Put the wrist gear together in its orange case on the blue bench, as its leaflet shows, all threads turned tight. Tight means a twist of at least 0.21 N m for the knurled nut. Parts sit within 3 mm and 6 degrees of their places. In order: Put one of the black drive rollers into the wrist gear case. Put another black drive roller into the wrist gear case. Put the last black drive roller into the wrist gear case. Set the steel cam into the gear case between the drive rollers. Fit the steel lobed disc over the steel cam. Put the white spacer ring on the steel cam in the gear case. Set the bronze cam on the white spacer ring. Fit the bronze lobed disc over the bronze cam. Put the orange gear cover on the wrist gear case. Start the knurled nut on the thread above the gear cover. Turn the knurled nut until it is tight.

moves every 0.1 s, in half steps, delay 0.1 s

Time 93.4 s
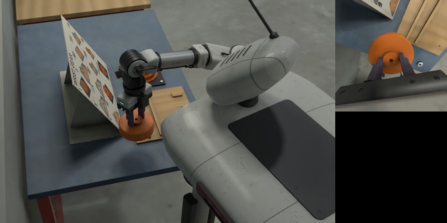C544 R476769522500600501564499577039e558733551

R498498616500498500500e520504496
R498498616500496500500e509512502
R499500618e508490494
R501500616502498501500e502486494
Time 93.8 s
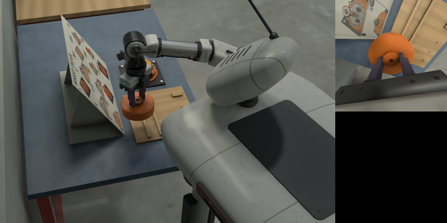C544 R476769545501600500562500578039e563734550

R501498616
R499498618502498501500
R499500618
R498500616502496501500
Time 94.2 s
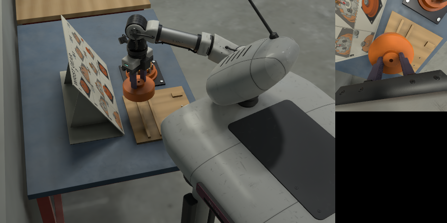C544 R477769569500600500561500579039e562733550

R498500616
R498500616
R501500616503498500500
R500502613503496500500
